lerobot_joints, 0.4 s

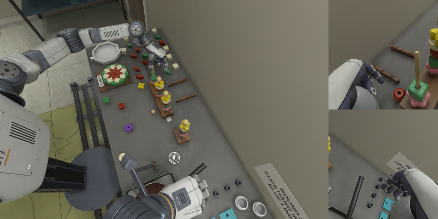R joints 100 52 -81 107 -104 78 -135, 575 -199 278, 0 0 -100, 98 20 0, 70, tips 15 5 124, 21 89 126, 4 90 126, -12 90 121, -28 92 108. L joints 46 62 -38 77 97 -63 -11, 602 391 92, -9 -35 -93, -95 32 -3, 39, tips 15 -10 125, 15 -83 125, 7 -44 74, -10 -40 66, -22 -39 59. Torso joints 666. Camera 536 -194 773, 7 44 -89, 98 -18 -1
{"right_j1.pos": 100.3, "right_j2.pos": 52.4, "right_j3.pos": -80.9, "right_j4.pos": 107.1, "right_j5.pos": -104.5, "right_j6.pos": 77.6, "right_j7.pos": -135.4, "right_grip.pos": 73, "right_thumb_x.pos": 15.1, "right_thumb_y.pos": 4.5, "right_thumb_z.pos": 124.3, "right_index_x.pos": 21.4, "right_index_y.pos": 89.2, "right_index_z.pos": 125.6, "right_middle_x.pos": 4.5, "right_middle_y.pos": 89.5, "right_middle_z.pos": 125.5, "right_ring_x.pos": -12.2, "right_ring_y.pos": 89.8, "right_ring_z.pos": 121.4, "right_little_x.pos": -27.9, "right_little_y.pos": 91.9, "right_little_z.pos": 108.3, "left_j1.pos": 46.0, "left_j2.pos": 61.5, "left_j3.pos": -38.2, "left_j4.pos": 77.5, "left_j5.pos": 96.5, "left_j6.pos": -62.7, "left_j7.pos": -11.4, "left_grip.pos": 41, "left_thumb_x.pos": 15.1, "left_thumb_y.pos": -9.6, "left_thumb_z.pos": 124.6, "left_index_x.pos": 15.0, "left_index_y.pos": -83.4, "left_index_z.pos": 125.3, "left_middle_x.pos": 6.5, "left_middle_y.pos": -43.7, "left_middle_z.pos": 73.8, "left_ring_x.pos": -9.7, "left_ring_y.pos": -40.4, "left_ring_z.pos": 65.9, "left_little_x.pos": -21.7, "left_little_y.pos": -39.3, "left_little_z.pos": 59.1, "t1.pos": 665.8}

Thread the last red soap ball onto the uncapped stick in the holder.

{"right_j1.pos": 100.3, "right_j2.pos": 52.4, "right_j3.pos": -80.9, "right_j4.pos": 107.1, "right_j5.pos": -104.5, "right_j6.pos": 77.6, "right_j7.pos": -135.5, "right_grip.pos": 73, "right_thumb_x.pos": 15.2, "right_thumb_y.pos": 4.6, "right_thumb_z.pos": 125.0, "right_index_x.pos": 21.4, "right_index_y.pos": 89.4, "right_index_z.pos": 125.6, "right_middle_x.pos": 4.5, "right_middle_y.pos": 89.7, "right_middle_z.pos": 125.5, "right_ring_x.pos": -12.1, "right_ring_y.pos": 90.0, "right_ring_z.pos": 121.4, "right_little_x.pos": -27.8, "right_little_y.pos": 91.9, "right_little_z.pos": 108.3, "left_j1.pos": 53.0, "left_j2.pos": 52.8, "left_j3.pos": -39.4, "left_j4.pos": 62.8, "left_j5.pos": 98.6, "left_j6.pos": -74.9, "left_j7.pos": -33.8, "left_grip.pos": 41, "left_thumb_x.pos": 15.4, "left_thumb_y.pos": -9.0, "left_thumb_z.pos": 124.4, "left_index_x.pos": 15.1, "left_index_y.pos": -83.9, "left_index_z.pos": 125.3, "left_middle_x.pos": 6.5, "left_middle_y.pos": -43.7, "left_middle_z.pos": 73.4, "left_ring_x.pos": -9.7, "left_ring_y.pos": -40.7, "left_ring_z.pos": 65.7, "left_little_x.pos": -21.6, "left_little_y.pos": -39.3, "left_little_z.pos": 59.2, "t1.pos": 665.9}
